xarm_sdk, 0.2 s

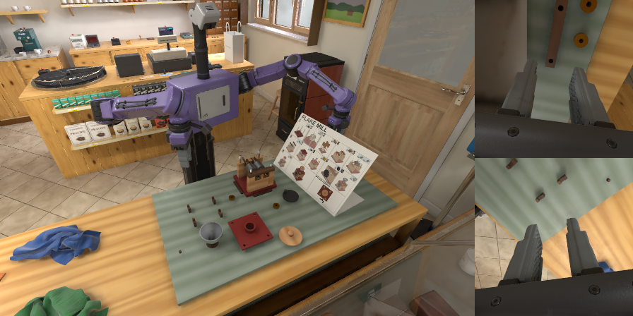R 481 -359 325, 0 0 -100, 74 -68 0, 30. L 610 378 182, 0 0 -100, 25 97 0, 38. Base. Camera 1103 -638 816, -63 51 -59, 63 77 -1
right.set_servo_cartesian([480.9, -358.8, 324.5, 179.9, -0.1, 47.4])
right.set_gripper_position(269)
left.set_servo_cartesian([609.8, 378.2, 181.7, 180.0, -0.1, 165.8])
left.set_gripper_position(339)
base.move(0.0, 0.0, 0.0)

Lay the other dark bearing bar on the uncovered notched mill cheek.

right.set_servo_cartesian([480.8, -359.6, 324.3, 179.9, -0.2, 47.4])
left.set_servo_cartesian([608.4, 379.4, 168.5, 179.9, -0.1, 165.8])
